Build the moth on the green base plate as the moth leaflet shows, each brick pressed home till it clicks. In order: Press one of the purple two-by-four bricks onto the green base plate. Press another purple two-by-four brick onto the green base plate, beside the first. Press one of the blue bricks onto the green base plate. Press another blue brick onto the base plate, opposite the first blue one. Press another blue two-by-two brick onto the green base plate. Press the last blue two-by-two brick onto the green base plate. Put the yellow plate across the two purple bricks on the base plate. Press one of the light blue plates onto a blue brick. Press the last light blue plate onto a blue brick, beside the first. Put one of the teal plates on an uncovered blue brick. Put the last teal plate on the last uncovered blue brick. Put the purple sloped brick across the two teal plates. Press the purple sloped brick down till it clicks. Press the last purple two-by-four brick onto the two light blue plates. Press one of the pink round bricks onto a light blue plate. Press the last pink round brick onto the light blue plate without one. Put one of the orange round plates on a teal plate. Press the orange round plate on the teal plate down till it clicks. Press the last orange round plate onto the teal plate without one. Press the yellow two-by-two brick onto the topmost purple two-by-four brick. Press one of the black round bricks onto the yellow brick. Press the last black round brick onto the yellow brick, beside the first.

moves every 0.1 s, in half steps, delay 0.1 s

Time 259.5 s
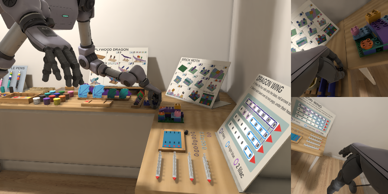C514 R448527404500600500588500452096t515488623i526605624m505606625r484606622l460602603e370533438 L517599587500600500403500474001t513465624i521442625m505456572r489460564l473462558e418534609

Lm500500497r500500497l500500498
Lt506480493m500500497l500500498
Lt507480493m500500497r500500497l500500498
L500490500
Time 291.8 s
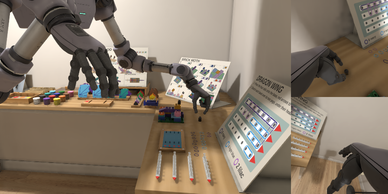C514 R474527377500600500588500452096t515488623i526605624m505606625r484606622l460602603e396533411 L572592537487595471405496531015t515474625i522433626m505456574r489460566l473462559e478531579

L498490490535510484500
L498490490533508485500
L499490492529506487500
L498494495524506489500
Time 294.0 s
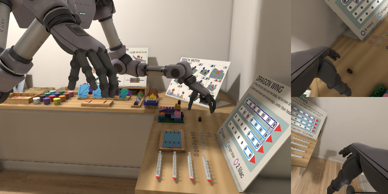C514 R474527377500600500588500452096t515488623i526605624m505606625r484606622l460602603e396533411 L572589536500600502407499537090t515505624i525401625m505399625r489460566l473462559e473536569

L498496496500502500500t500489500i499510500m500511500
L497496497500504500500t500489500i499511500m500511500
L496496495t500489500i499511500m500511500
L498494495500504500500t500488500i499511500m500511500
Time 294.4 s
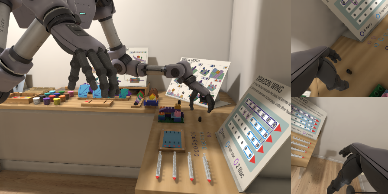C514 R474527377500600500588500452096t515488623i526605624m505606625r484606622l460602603e396533411 L572589535500600502408499539067t515493624i524413626m505411625r489460566l473462559e473536569

L498494495500504500500t500489500i499511500m500511500
L498494495500504500500t500490500i499511500m500511500
L495496494500504500500t500491500i499505500m500511500
L495500494500504500500t500498500i500505500m500505500
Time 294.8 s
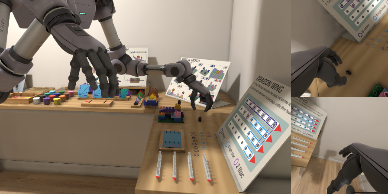C514 R474527377500600500588500452096t515488623i526605624m505606625r484606622l460602603e396533411 L571588534500600502409499542040t515480624i523427626m505424625r489460566l473462559e472536569

L497504493500504500500t500498500i500504500m500505500
L498508496498504501500t500501500i500501500m500501500
L499508498498506501500t500496499i500502499m500503499r500500499l500500499
L500508500t500500501i500501500m500501500r500501500l500500501
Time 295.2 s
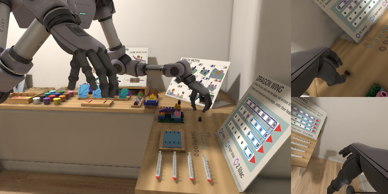C514 R474527377500600500588500452096t515488623i526605624m505606625r484606622l460602603e396533411 L570588533500600501411499545030t515476624i522431626m505431625r489460566l473462559e472536569

L500506500500504500500t500501500i500501500m500499500r500501500l500500501
L500506500t500497500i500502500m500501500r500500499l500501500
L500506500500504500500t500498500i500501500m500501500r500499500l500500499
L500506500t500496500i500502500
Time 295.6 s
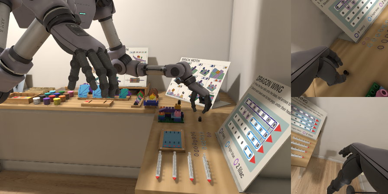C514 R474527377500600500588500452096t515488623i526605624m505606625r484606622l460602603e396533411 L570590533500600501412499547027t515475624i522433625m505432625r489460565l473463560e473536569

L500504500t500500501i500499500r500500501l500499500
L501504502500502500500t500501500l500500501
Lt500501500
L500502500
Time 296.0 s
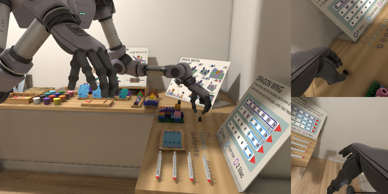C514 R474527377500600500588500452096t515488623i526605624m505606625r484606622l460602603e396533411 L570591533500600501413499549026t515474625i522433625m505433625r489460566l473462559e473536569

hold
hold
hold
L501516502
L501534502497502499500
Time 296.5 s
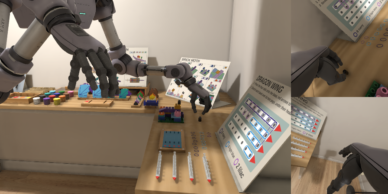C514 R474527377500600500588500452096t515488623i526605624m505606625r484606622l460602603e396533411 L570592533500600501413499549026t515474625i522432625m505433625r489460566l473463560e473536569

L500540500
L500536500
L499522498
hold
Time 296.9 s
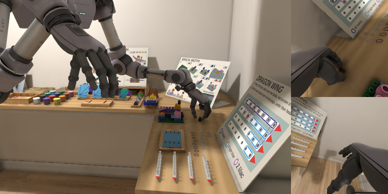C514 R474527377500600500588500452096t515488623i526605624m505606625r484606622l460602603e396533411 L570599533500600500413500550026t515474625i522432625m505433625r489460566l473463560e473537567

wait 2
Lt500496500i500503500m500503500
Lt500494500i500505500m500504500
Lm500504500
Lt500495500i500505500m500504500
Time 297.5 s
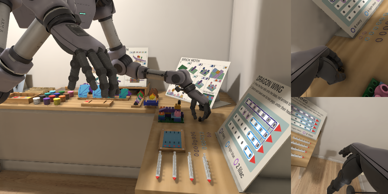C514 R474527377500600500588500452096t515488623i526605624m505606625r484606622l460602603e396533411 L570599533500600500413500550019t515470625i522436625m505436625r489460566l473463560e473537567

Lt500495500i500505500m500504500
Lt500495500i500505500m500504500
Lt500495500i500505500m500505500
Lt500498500i500501500m500501500
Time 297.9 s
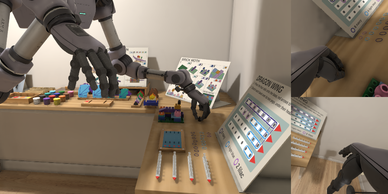C514 R474527377500600500588500452096t515488623i526605624m505606625r484606622l460602603e396533411 L570599533500600500413500550010t515466625i522441626m505440625r489460566l473463560e473537567

Lt501490496i500504498m500503498r500500499l500500499
Lt502481493i499508497m500507496r500500497l500500497
Lt503476490i499512495m500510495
Lt502479491r500500497
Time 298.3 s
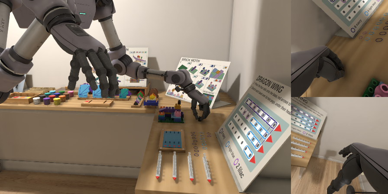C514 R474527377500600500588500452096t515488623i526605624m505606625r484606622l460602603e396533411 L570599533500600500413500550007t515463624i522441625m505440625r489460564l473462557e473537567

Lm500511495r500500497l500500498
Li499512496l500500498
Lr500500497l500500498
Lr500500497l500500498
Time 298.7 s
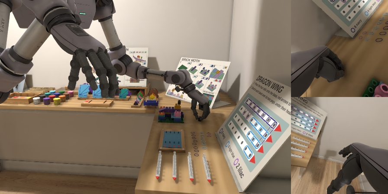C514 R474527377500600500588500452096t515488623i526605624m505606625r484606622l460602603e396533411 L570599533500600500413500550007t515463624i521441625m505441625r489460561l473462555e473537567

hold
L500488500r500499497l500499498
L501468502
L490446507499500498500
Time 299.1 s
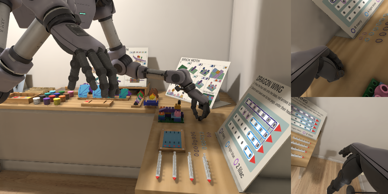C514 R474527377500600500588500452096t515488623i526605624m505606625r484606622l460602603e396533411 L570596533500600500413500550007t515463624i521441625m505441625r488459557l473462553e473536568

L473428512498498496500r500499499l500499498
L448428521497498497500
L425436529497498497500
L413452535497500497500
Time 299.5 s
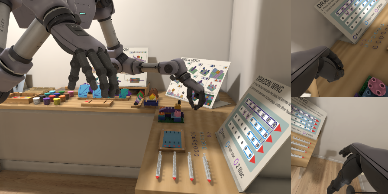C514 R474527377500600500588500452096t515488623i526605624m505606625r484606622l460602603e396533411 L561582537503600498413504549007t515463624i521441625m505441625r488458556l472461551e464534582

L408464535497500497500
L427484528497500497500
L454508519
L477518508
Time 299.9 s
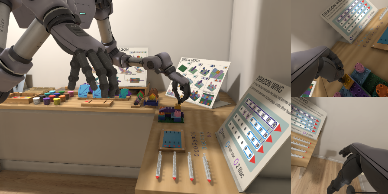C514 R474527377500600500588500452096t515488623i526605624m505606625r484606622l460602603e396533411 L546578543506600497413506548007t515463624i521441625m505441625r488458556l472461551e452526597

L492512501
L498504501
hold
hold
L502502504499500503500
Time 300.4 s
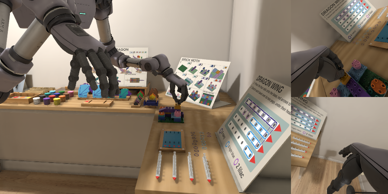C514 R474527377500600500588500452096t515488623i526605624m505606625r484606622l460602603e396533411 L545580543505600497413506548007t515463624i521441625m505441625r488458556l472461551e451526597

L503504507497500503500
L503504507
L502504504
L500506500
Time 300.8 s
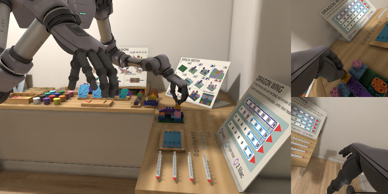C514 R474527377500600500588500452096t515488623i526605624m505606625r484606622l460602603e396533411 L546581544504600495413505548007t515463624i521441625m505441625r488458556l472461551e452525599

L500506500
hold
hold
L498506501
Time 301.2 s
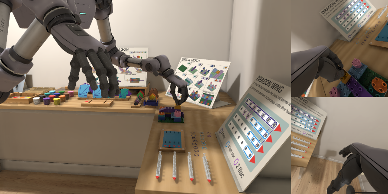C514 R474527377500600500588500452096t515488623i526605624m505606625r484606622l460602603e396533411 L546581544504600495413506548007t515463624i521441625m505441625r488458556l472461551e452525598

L498510501
L498514501t503480493i499512495m500511495r500499500l500499500
L498512501
L496512502501500502500
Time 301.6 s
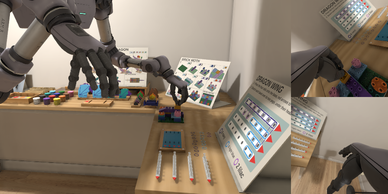C514 R474527377500600500588500452096t515488623i526605624m505606625r484606622l460602603e396533411 L546582544504600495413506548007t515463624i521442625m505441625r488457556l472460551e452526598

L496512502
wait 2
L498506501t501490497i500506498m500505498
L498502501t500501500i500501500m500501500
Li500499500m500499500
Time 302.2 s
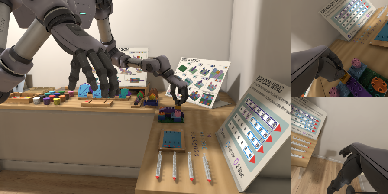C514 R474527377500600500588500452096t515488623i526605624m505606625r484606622l460602603e396533411 L546582544503600495413505549009t515465624i521441625m505440625r488457556l472460551e452526598

L498502501
Lt500500499i500499500m500499500
Lt500501500i500499500m500499500
Lt500505500i500495500m500495500
Lt500510501i501492500m500491500r500502504l500501504
Lt500511500r500501505
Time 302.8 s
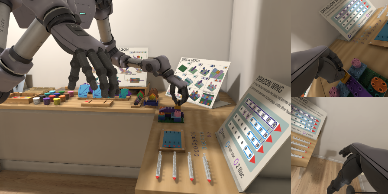C514 R474527377500600500588500452096t515488623i526605624m505606625r484606622l460602603e396533411 L546582544503600496413505548018t515469624i522436625m505435625r488458557l472460552e452526598

Lt500507500i500497500m500497500r500501505l500501504
L502496499t500501500m500501500r500501506l500501504
L502478499l500501504
L501454497r500501504
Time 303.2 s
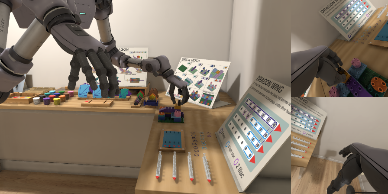C514 R474527377500600500588500452096t515488623i526605624m505606625r484606622l460602603e396533411 L546581544503600495413505548027t515475624i522433625m505432625r489460564l473462557e453525599

L499430487l500501502
L497414475
L494412459
L493422450
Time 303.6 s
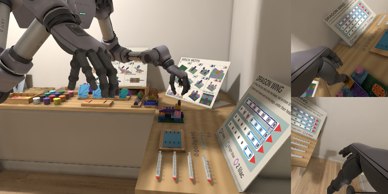C514 R474527377500600500588500452096t515488623i526605624m505606625r484606622l460602603e396533411 L545564539503600496413505548027t515474624i522433625m505433625r489460566l473463559e457522603

L494438452
L496454462
L498476481
L499492494
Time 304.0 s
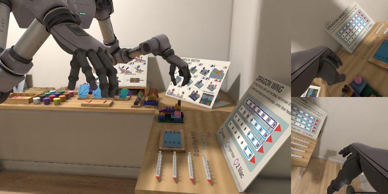C514 R474527377500600500588500452096t515488623i526605624m505606625r484606622l460602603e396533411 L544554532503600495413505548027t515474624i522433625m505433625r489460566l473463559e458527595

hold
hold
hold
hold
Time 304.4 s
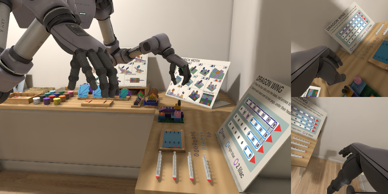C514 R474527377500600500588500452096t515488623i526605624m505606625r484606622l460602603e396533411 L544554532503600495413505548027t515474624i522433625m505433625r489460566l473463559e459528594

hold
hold
hold
hold
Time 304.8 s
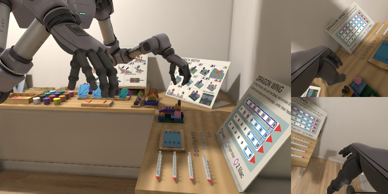C514 R474527377500600500588500452096t515488623i526605624m505606625r484606622l460602603e396533411 L544554532503600495413505548027t515474624i522433625m505433625r489460566l473463559e459528594

hold
hold
hold
hold
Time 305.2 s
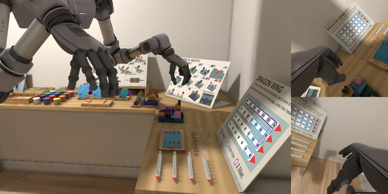C514 R474527377500600500588500452096t515488623i526605624m505606625r484606622l460602603e396533411 L544554532503600495413505548027t515474624i522433625m505433625r489460566l473463559e459527594

done
